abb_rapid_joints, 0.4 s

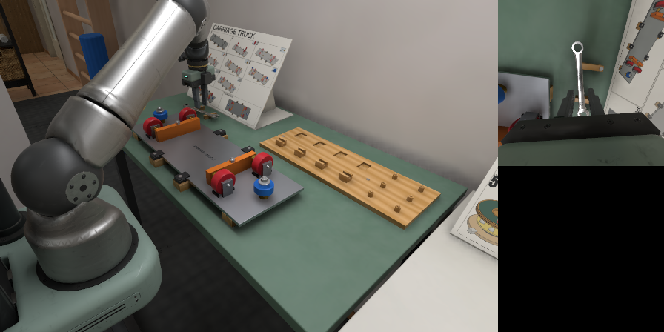R joints -21 56 40 67 -35 69 -44, 532 431 20, 0 0 -100, 97 24 0, 26. Torso joints 475. Base. Camera 27 -465 423, 53 65 -55, 78 -62 1
MoveAbsJ [-21.0,56.0,39.8,66.7,-34.8,68.8,-43.8], vmax, fine, tool0;
g_MoveTo 25.9;
Set_torso [475.1];
Set_base [0.0,0.0,0.0];

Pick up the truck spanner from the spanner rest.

MoveAbsJ [-21.0,56.3,39.6,67.2,-35.0,67.9,-43.4], vmax, fine, tool0;
